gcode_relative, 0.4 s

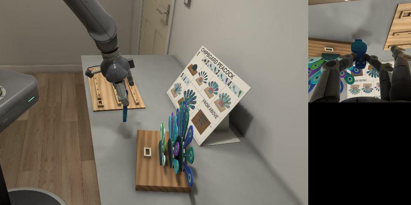R 440 254 171, 26 18 -95, -36 93 8, 13, tips 0 -18 176, 30 97 176, 0 18 177, -30 95 176. Base. Camera 672 -567 694, -12 84 -53, 97 21 11

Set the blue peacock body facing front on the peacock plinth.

G91 G1 X70.2 Y-66.1 Z-0.9 A0.3 B0.2 C-3.4 S0.2
M100 (index) 0.0 -2.2 0.8
